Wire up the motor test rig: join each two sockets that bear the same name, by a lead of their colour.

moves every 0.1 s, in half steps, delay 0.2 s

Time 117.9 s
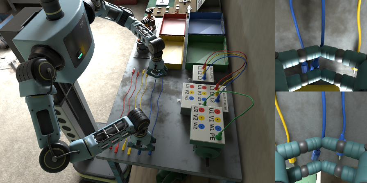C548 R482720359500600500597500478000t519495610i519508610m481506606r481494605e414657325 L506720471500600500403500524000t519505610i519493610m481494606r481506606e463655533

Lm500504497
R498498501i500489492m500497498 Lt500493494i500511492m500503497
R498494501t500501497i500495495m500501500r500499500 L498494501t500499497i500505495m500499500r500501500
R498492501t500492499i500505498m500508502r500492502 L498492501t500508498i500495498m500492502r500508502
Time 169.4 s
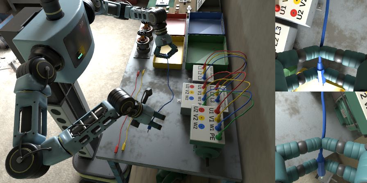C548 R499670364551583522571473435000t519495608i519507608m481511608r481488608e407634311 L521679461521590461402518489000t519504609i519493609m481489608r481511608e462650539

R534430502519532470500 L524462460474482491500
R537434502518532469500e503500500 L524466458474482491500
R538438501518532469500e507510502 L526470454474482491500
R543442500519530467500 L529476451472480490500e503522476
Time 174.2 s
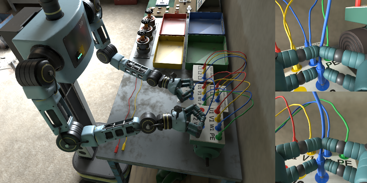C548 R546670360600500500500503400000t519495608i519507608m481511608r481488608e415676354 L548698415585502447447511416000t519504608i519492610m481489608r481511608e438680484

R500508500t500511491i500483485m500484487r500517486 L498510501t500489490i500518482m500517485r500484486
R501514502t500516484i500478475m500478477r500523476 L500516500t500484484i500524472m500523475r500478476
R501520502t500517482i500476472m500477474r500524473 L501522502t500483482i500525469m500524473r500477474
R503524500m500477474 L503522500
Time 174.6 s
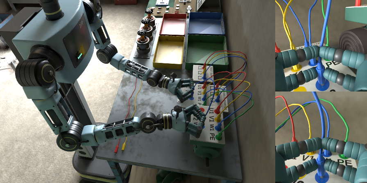C548 R546671360600500499499503400000t519496608i519507608m481511607r481489608e415677355 L548699415585502447447511416000t519504608i519493610m481489608r481510608e439680484

R503524500 L503526500i500525468r500477474
R506526500m500478475r500522475 L503530500
R507526499 Lm500524472
R507524499501500502500 Lm500523474
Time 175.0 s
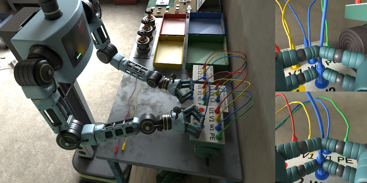C548 R545672360600499499499502400000t519496608i519506608m481510607r481490607e415677356 L548700415585501447447511416000t519504608i519493610m481490607r481510607e440680484

hold
hold
hold
hold
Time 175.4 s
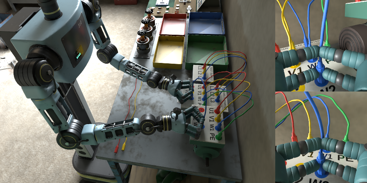C548 R546673360600499500500502400000t519496608i519506608m481510607r481490607e415677356 L548701415585501447447511416000t519504608i519493610m481490607r481510607e440680483

hold
hold
R507508499 L504512499
R506502500m500478476r500522476 L504504499i500525469r500478475
R506500500t500511488i500483481m500483483r500517483 L504502499t500489488i500519478m500518482r500483482
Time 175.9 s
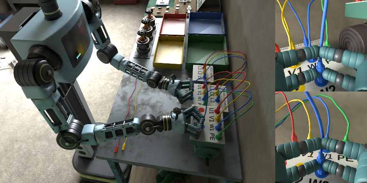C548 R546673360600499500500502400000t519496608i519506608m481510607r481490607e415677356 L548701415585501447447511416000t519504608i519493610m481490607r481510607e440680483

R506500500t500498497i500497495m500496496r500504496 Lt500503497i500504492m500505495r500496495
Rt500488501i500510501m500507502r500493502 L503502500t500513501i500491499m500493501r500507501
Rt500486502i500513502m500509503r500492503 Lt500514502i500488500m500492502r500509502
Rt500488502i500513503m500509503r500491503 Lt500512503i500487502m500491503r500509503
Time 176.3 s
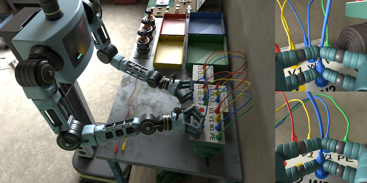C548 R546673360600500499499503400000t519494607i519507607m481511607r481489607e415677355 L549700415585502447447511416000t519506606i519493608m481489607r481511607e439680484

Rt500495500i500506501 Lt500504501i500494501m500494502r500505502
Rm500502501r500498501 Lm500498501r500501501
R493496504t500501500m500499500r500501500 L493496504m500501500
R486494502 L488494508
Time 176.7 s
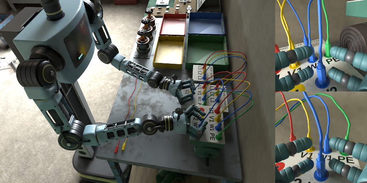C548 R547673359600500499499503400021t519481609i519519609m481519609r481481609e415677356 L549701415585502447447511416021t519519609i519481609m481481609r481519609e440680484

R474490501 L481490514
R452484500497498503500 L472484522504502502500
R432480501492498509500e444486445 L464478529511504504500
R423480503486498520500 L459478536521506508500
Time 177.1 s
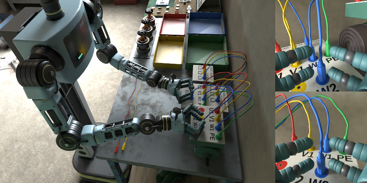C548 R544672359600500499499503400020t519482609i519518609m481518609r481482609e414677355 L547700417585502447447511416021t519518609i519481609m481482609r481518609e438680485

R423486506481498530500 L458480540529508515500
R427496508478498535500 L457486545536508519500
R427504511478500538500 L457492551537508521500e500490588
R427512511477498541500 L452498555538510522500e508484594
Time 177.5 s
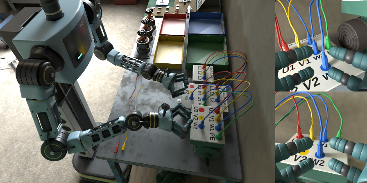C548 R530670360599515500501493400020t519482609i519518609m481518609r481482609e402671340 L539696423582518445442520421021t519518609i519481609m481482609r481518609e432681497

R427518511479494543500 L449502560538512522500
R427522511482490543500 L448504562537516524500
R430526511483486541500 L449508563535518522500
R434530510485480540500e491430438 L449510563535520522500
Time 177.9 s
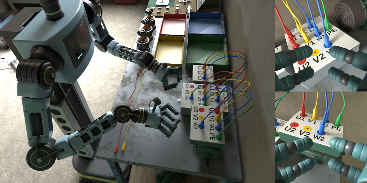C548 R519672361594535499505482402020t519482609i519518609m481518609r481482609e399665332 L532697432575538446436527429021t519518609i519481609m481482609r481518609e432679509

R436534508486476539500 L451514562534520521500
R440534507485474537500 L452516561531522521500
R443536508486472536500 L452516558528522520500
R444536506486470533500 L454516556528522520500
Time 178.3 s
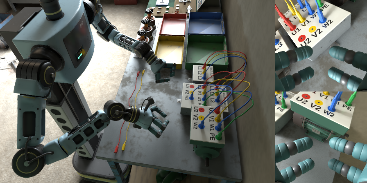C548 R506679363582557505524475406020t519482609i519518609m481518609r481482609e397651320 L522700444561560449423531445021t519518609i519481609m481482609r481518609e436670529

R446538508486468533500 L455518555527522519500
R447538506487466530500 L458518552529524517500
R450538507487466530500 L460520551527524516500
R450538507485466529500 L460520551527524516500
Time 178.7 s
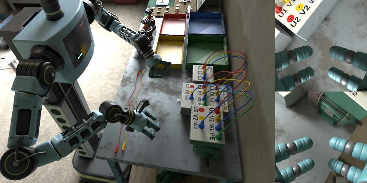C548 R498685364569571512542474413020t519482609i519518609m481518609r481482609e396643315 L514702452549573452414530458020t519518609i519481609m481482609r481518609e439663537

R451540508485466529500 L461520550527524516500
R451540508485464529500 L461520547526524514500
R453540507484464527500 L462520544526524514500
R453542507484466527500 L462520544526524514500
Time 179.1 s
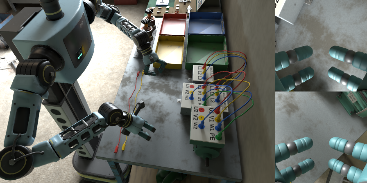C548 R489692365553583518563475426020t519482609i519518609m481518609r481482609e397638313 L507706461535584458407527476020t519518609i519481609m481482609r481518609e442655544

R453544510483466526500 L460520543527524516500
R453544510483466526500 L460522540527524516500
R453544510483468526500 L461522537529522515500
R451546508481468527500 L462522536529522515500
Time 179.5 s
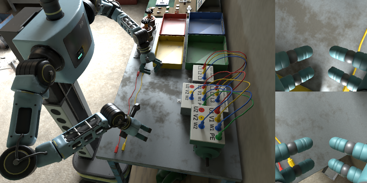C548 R480701366534592518582480446020t519482609i519518609m481518609r481482609e399640313 L499711469520593469402520496020t519518609i519481609m481482609r481518609e445648548

R451546508478470527500 L461522534529522515500
R451548508478470527500 L461522531530522513500
R451548508478472527500 L463522527530522513500
R454546508480474526500 L467520523530520513500
